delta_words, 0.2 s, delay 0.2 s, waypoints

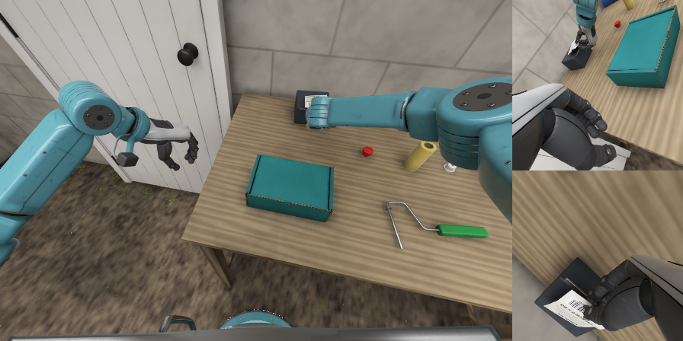R 196 456 605, 11 9 99, -1 100 -9, 0, tips 16 41 124, 24 50 125, 4 53 125. L -179 417 342, -3 100 -3, -73 -4 -69, 22, tips 15 -29 124, 21 -65 126, 4 -65 126. Base. Head -1 53. Camera 559, 0 80 60, 100 0 0

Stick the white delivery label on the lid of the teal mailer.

R left 20 up 40 near 50 tipaway 0 open 1t502518492i496488495m500495497 L right 100 away 20 tipaway 1 cw 26 tipright 2 open 1t500500500i500500500m500500499 B500500500 E501500
